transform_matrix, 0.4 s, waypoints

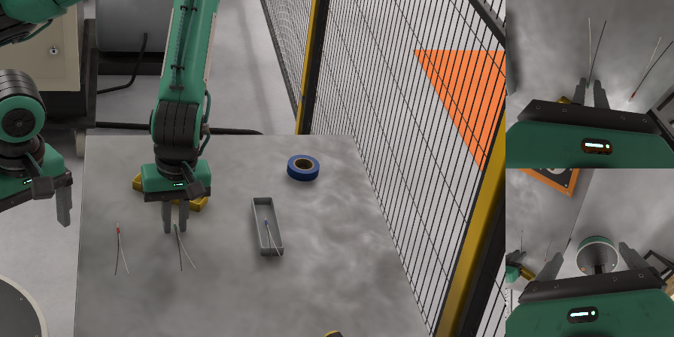R 590 -7 185, 0 0 -100, 0 -100 0, 110. L 544 296 16, 0 1 -100, -48 -87 -1, 16. Camera 1409 -417 969, -56 58 -59, 67 73 8
right matrix: 1.000 0.000 -0.002 0.590 0.000 -1.000 -0.002 -0.007 -0.002 0.002 -1.000 0.185; gripper: 0.110
left matrix: 0.875 -0.484 -0.001 0.544 -0.484 -0.875 0.009 0.296 -0.005 -0.007 -1.000 0.016; gripper: 0.016

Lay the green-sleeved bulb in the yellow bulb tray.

right matrix: 1.000 0.000 -0.001 0.590 0.000 -1.000 -0.001 -0.007 -0.001 0.001 -1.000 0.185
left matrix: 0.875 -0.485 0.007 0.544 -0.485 -0.875 0.007 0.295 0.002 -0.010 -1.000 0.013; gripper: 0.000
